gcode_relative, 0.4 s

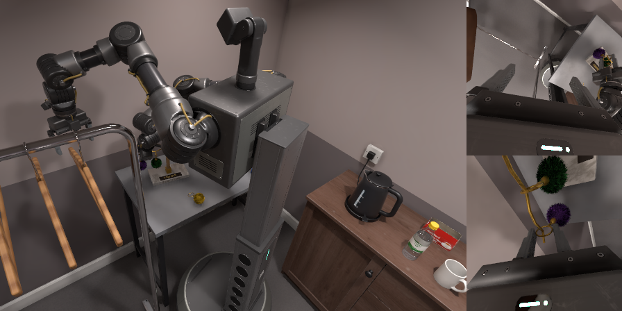R 564 42 179, 57 -14 -81, -69 45 -56, 34. L 536 337 411, 0 0 -100, 0 -100 0, 110. Base. Camera -358 712 1038, 40 -69 -60, -82 -57 10

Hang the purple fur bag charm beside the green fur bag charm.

T1 G91 G1 X-0.8 Y-1.3 Z-2.8 A0.0 B0.0 C0.0 S28.3
